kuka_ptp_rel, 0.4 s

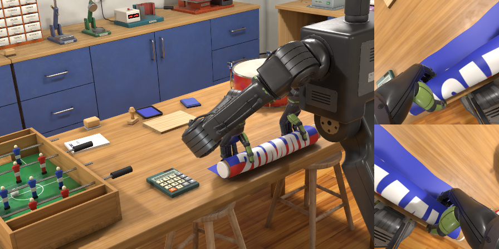R joints 36 37 -64 114 43 -93 64, 329 -118 40, -53 0 -85, 85 1 -53, 54, tips 15 8 124, 21 77 125, 4 77 125, -13 78 122, -27 77 109. L joints 38 39 -66 114 44 -92 65, 334 135 39, -52 1 -85, -85 -1 52, 54, tips 14 -7 124, 21 -76 126, 3 -77 125, -13 -78 122, -28 -77 109. Torso joints 456. Base. Camera -843 1207 851, 75 -54 -39, -60 -79 -6

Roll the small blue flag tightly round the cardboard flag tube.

R: PTP_REL {A1 0.17, A2 -0.01, A3 0.12, A4 0.17, A5 0.21, A6 -0.29, A7 0.05}
R: GRIP(40.0)
L: PTP_REL {A1 0.17, A2 -0.05, A3 0.30, A4 -0.12, A5 0.74, A6 -0.40, A7 0.05}
L: GRIP(39.2)
L: SET_thumb({thumb_x 0.0, thumb_y -2.0, thumb_z -0.6})
